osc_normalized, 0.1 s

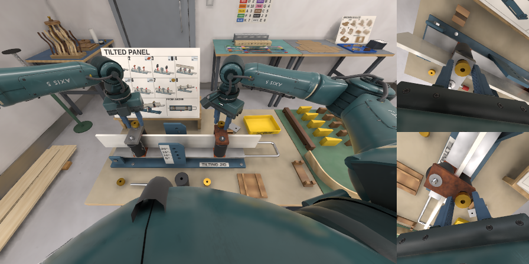R 436 -202 182, 1 0 -100, 86 52 1, 37. L 525 126 181, 1 0 -100, 1 -100 0, 37. Base. Head -15 49. Camera 105 -20 550, 64 -17 -75, -26 -97 0

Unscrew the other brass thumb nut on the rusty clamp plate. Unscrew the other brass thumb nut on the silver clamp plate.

[-0.003, 0.002, -0.003, 0.014, -0.005, -0.296, 0.67, 0.000, 0.000, 0.000, 0.002, -0.002, -0.294, 0.67, 0.000, 0.000, 0.000, 0.000, 0.000]
